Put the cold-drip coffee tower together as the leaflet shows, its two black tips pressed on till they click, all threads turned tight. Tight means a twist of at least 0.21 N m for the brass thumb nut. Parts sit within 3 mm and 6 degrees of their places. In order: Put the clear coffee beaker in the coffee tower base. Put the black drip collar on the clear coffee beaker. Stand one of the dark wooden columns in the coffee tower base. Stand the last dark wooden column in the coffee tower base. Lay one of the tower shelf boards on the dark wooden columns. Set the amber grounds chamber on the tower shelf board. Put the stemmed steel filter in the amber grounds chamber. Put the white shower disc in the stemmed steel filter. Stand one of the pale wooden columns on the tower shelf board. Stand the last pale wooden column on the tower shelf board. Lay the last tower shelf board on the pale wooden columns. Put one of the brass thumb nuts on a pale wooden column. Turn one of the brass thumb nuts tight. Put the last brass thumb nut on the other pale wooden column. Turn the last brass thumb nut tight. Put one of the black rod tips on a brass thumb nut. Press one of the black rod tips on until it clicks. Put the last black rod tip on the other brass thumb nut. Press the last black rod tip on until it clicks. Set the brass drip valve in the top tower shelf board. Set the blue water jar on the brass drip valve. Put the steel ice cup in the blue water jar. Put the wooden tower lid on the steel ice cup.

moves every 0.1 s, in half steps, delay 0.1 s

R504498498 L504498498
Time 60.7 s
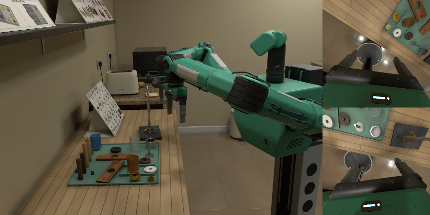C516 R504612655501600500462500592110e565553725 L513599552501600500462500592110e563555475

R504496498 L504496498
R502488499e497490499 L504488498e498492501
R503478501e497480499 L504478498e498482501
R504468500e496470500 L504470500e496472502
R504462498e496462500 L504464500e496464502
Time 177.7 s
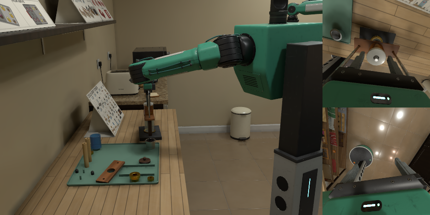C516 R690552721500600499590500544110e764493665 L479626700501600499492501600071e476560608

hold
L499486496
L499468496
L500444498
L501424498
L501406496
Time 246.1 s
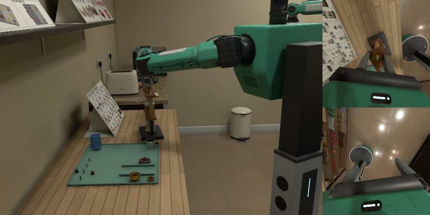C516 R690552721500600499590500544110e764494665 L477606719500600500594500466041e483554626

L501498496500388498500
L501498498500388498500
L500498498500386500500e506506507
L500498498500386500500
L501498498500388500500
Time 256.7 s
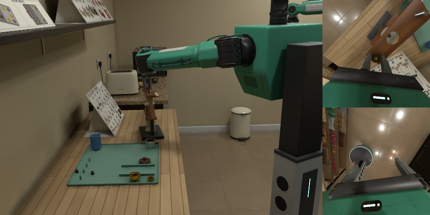C516 R690552721500600499590500544110e764494665 L477607719501600499418500443028e483551626

L497498497502524500500
hold
L499498496500494500500
L500498498500454500500
L501498498500410500500e503500505
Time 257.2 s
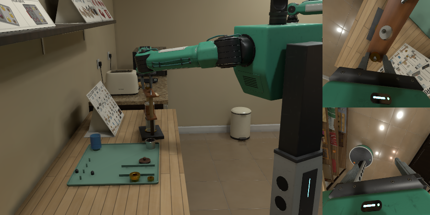C516 R690552721500600499590500544110e764494664 L476606719501600499411500455041e482551626

L501498498500390500500
L500498498500386500500
L499500496500386500500
L499498496500386500500
L501498496500386500500e503504505
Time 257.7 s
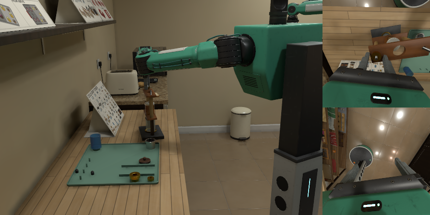C516 R690552721500600499590500544110e764494665 L476606719500600500493500400041e483552626

L501498498500386500500
L500498498500388500500
L499500496500388498500e505508505
L499498496500388498500
L499498496500386500500
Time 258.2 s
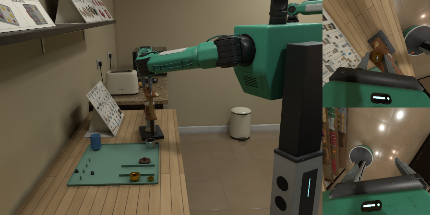C516 R690552721500600499590500544110e764494665 L476606719501600500585499447041e483554626

L501498498500386500500e505508505
L501498498500386500500
L501498498500388498500
L500498498500388498500e506506507
L500498498500386500500
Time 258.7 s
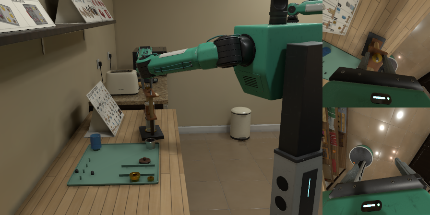C516 R690552721500600499590500544110e764494665 L477606719501600500587499549041e484557626

L500498498500388500500
L501498496500388500500e505508505
L501500496500386500500
L499498496500386500500
L500498498500386498500
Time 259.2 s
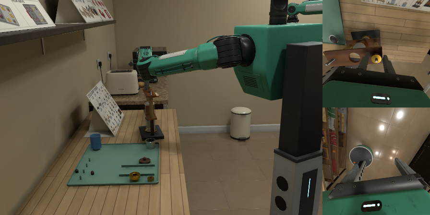C516 R690552721500600499590500544110e764494664 L477606719500600500498500600041e484559626

L500498498500388500500e507508504
L501500496500388500500
L501498496500388500500
L500498498500394500479e508508506
L500498498500434500500
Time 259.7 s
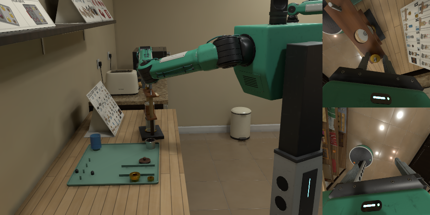C516 R690552721500600499590500544110e764494665 L477606719501600499412501547041e486563627

L500498498502476500500
hold
hold
hold
L496498499500550502490
L496498499500598502500
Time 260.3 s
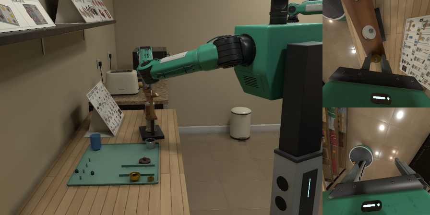C516 R690552721500600499590500544110e764494665 L477607719501600500404501529028e486563627

L495498497500614502500
L495498497502614500500e494482501
L497498497500616500500
L497498497500616502500
L497498497502616501500
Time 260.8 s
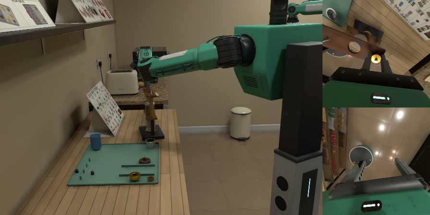C516 R690552722500600499590500544110e764494665 L477607719501600499472501596027e485560627

L499498494502614501500
L499498494500614500500e498484500
L499498494500614500500
L498498492500614500500
L498498492500614500500
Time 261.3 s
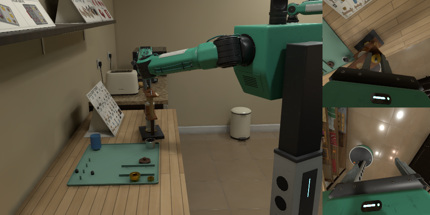C516 R690552722500600499590500544110e764494664 L477607720501600500571500570027e484557627

L496498491500616502500e498490500
L496498491500614502500e498488500
L496498491500614502500e499488502
L496498491500614502500e499490504
L494498491500614502500e500490506
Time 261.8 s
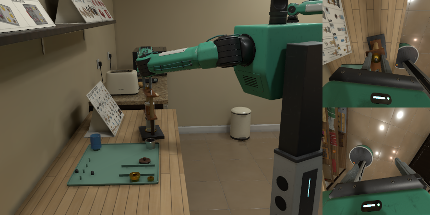C516 R690552722500600499590500544110e764494664 L477607720501600500595499470027e483555626

L494498491500614502500
L494498491500614502500
L496498491500614502500
L496496493501614504500
L496496493500614502500e500490502
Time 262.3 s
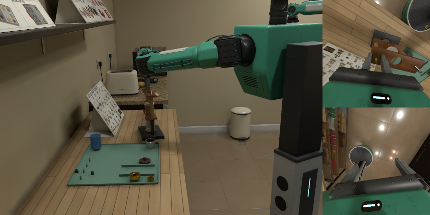C516 R690552722500600499590500544110e764494664 L477607720501600500519499402027e483553626

L494496493502614501500e498488500
L495496495502614501500e499488502
L495496495502614501500
L497496497502606501514
L497496497502566501500
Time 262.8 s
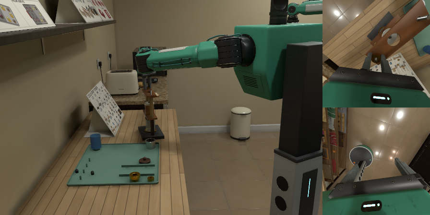C516 R690552721500600499590500544110e764494664 L477607719501600500423500436027e482551626

L498496499502524500500
L500498498500504500500
L501500498500492500500
L501500498500452500500
L499498496500410500500e503502505
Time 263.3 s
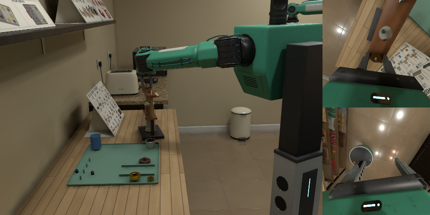C516 R690552721500600499590500544110e764494665 L477607719501600500409501460041e482551626

L499498496500390500500
L499498496500388500500
L501498498500388500500e506508507
L501498498500386500500
L501500498500386498500e505506505
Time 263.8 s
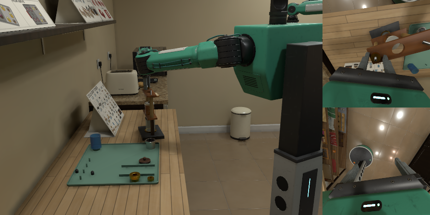C516 R690552721500600499590500544110e764494665 L476607719500600500482500402041e483552626

L499500496500386498500
L499496496500386500500
L499498496500386500500e503504505
L500498498500386500500
L500498498500388500500
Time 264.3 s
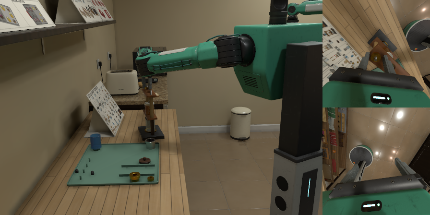C516 R690552721500600499590500544110e764494665 L477607719500600500578500438041e483554626

L501498498500386500500
L501498496500386498500e505508505
L501498496500388498500
L500498498500388500500
L501500498500386500500e505506505
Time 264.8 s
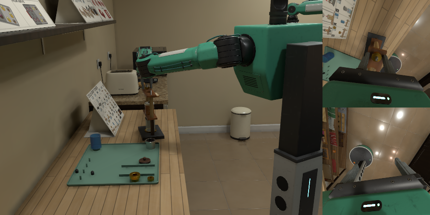C516 R690552721500600499590500544110e764494665 L476607719501600499592500538041e484556626

L501500498500386500500
L500498498500388500500
L501498496502386500500
L499498496502388500500e503508503
L499498496500386500500
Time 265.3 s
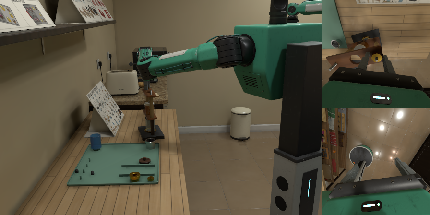C516 R690552721500600499590500544110e764494665 L477607719500600500510500600041e485559626

L500498498500388500500
L501500498500388500500
L499498496500386498500e508510506
L499498496500394498479
L501498496500434500500
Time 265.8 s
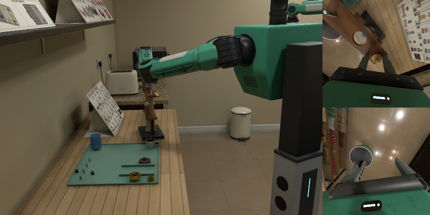C516 R690552721500600499590500544110e764494665 L477607719501600500417501556041e486562627

L501500498
hold
hold
hold
L501498498500500500490
L501498498500508500500
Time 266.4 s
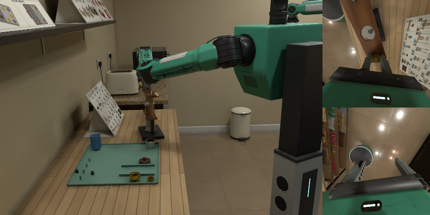C516 R690552721500600499590500544110e764494665 L476607719501600499405501530027e486563627

L501498498500548500500
L501498498500590500500e499488502
L501498498502610501500
L503498497502614501500
L503498497500614500500e499486502
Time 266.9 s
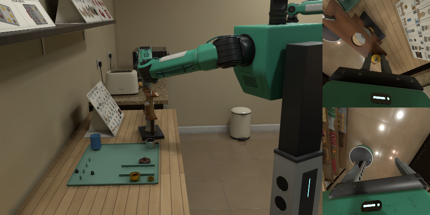C516 R690552721500600499590500544110e764494665 L476607719500600500435501576027e485561627

L503498497500614500500
L505498497500614500500
L505498495500614500500e499486502
L504498493500614500500
L504498491500614500500
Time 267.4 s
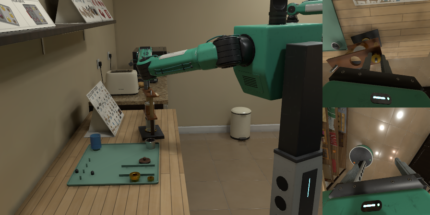C516 R690552722500600499590500544110e764494664 L476607720500600500536500593027e484558627

L504498491500614500500
L502498491500614500500
L502500491500614502500e497486505
L500500492500614502500
L499500490498614500500
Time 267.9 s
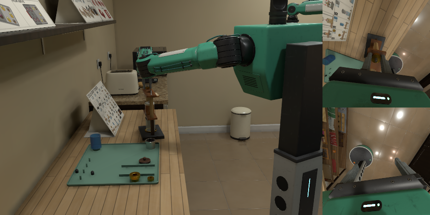C516 R690552722500600499590500544110e764494664 L477607720500600501599499514027e483555626

L499500490499614502500
L498500490499616502500
L499498496500472500500
L498496499501422498490
L500496498
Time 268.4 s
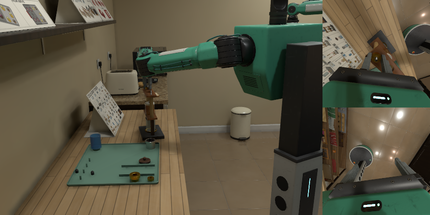C516 R690552721500600499590500544110e764494664 L477607720501600500585500447028e483555626

L500496498500494500500
hold
L500496498500502502500
L500496498500510502500
L500496498500514500500e501490506
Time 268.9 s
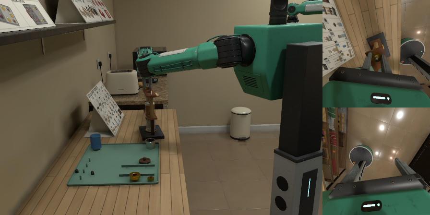C516 R690552721500600499590500544110e764494665 L477607720501600501593499463027e484556626

L500496498500512500500
hold
hold
L499496496500504500514
hold
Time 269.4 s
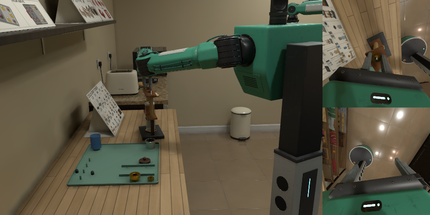C516 R690552721500600499590500544110e764494664 L477607720501600500591499459027e483555626

hold
hold
L500494498
L500480498
L500464494
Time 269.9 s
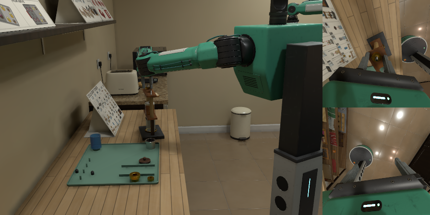C516 R690552721500600499590500544110e764494664 L477606720501600500590499457041e483554626

L498450484
L492446469
L487452448
L479462425
L473476404
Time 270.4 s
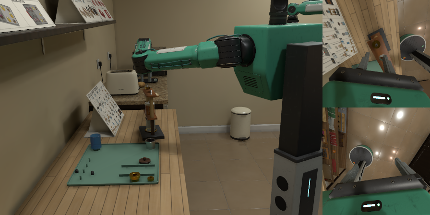C516 R690552722500600499590500544110e764494664 L475593712501600500590500457041e479550621

L469488388500498500500
L473502381500490500500e465498389
L481514377500482498503e472496383
L487526377500474498500
L494536380500466500500
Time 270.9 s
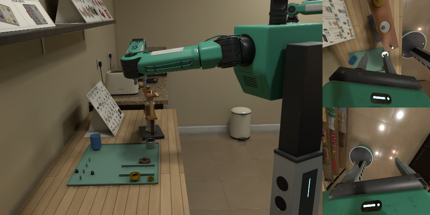C516 R690551721500600499590500544110e764494665 L469593681501600501594500466044e470549591

L501542382500460500500
L507546384500456498500
L510552388500452498500
L513556389500448498500
L515556391500446498500
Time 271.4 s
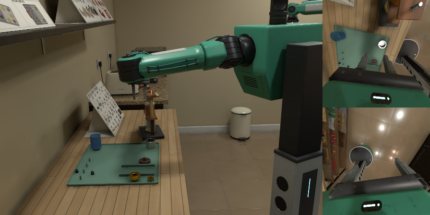C516 R690551721500600499590500544110e764494665 L470606649500600501600500507044e470547558

L515556391500444500500
L515556391500444500500
L515556391500442498500
L515554391500442498500
L515556389500442500500e532454440
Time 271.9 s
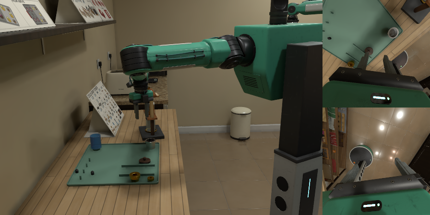C516 R690551721500600499590500544110e764494665 L475622619500600501582500558044e477536534

L515556389500444500500
L513554391500446498500
L515556389500446498500
L515556391500450500500
L515556391500454500500
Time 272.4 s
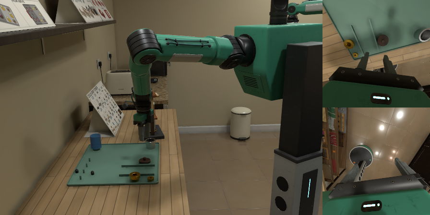C516 R690551721500600499590500544110e764494665 L479638589500600500541500591044e486523520

L514556393500456500500e518482481
L513558399500462500500
L511558408500470500500
L509558432500478498500
L506554457500484498500
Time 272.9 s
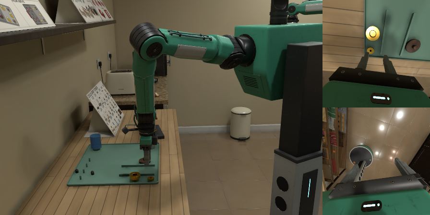C516 R690551721500600499590500544110e764494665 L483654562500600500507500600044e489518516

L503542481
L502530493
hold
hold
L501498498
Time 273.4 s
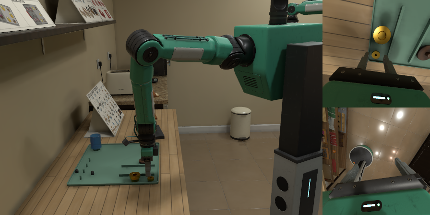C516 R690551721500600499590500544110e764494665 L483662559500600500502500600044e486523520

hold
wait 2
L500500500
hold
hold
L508508498
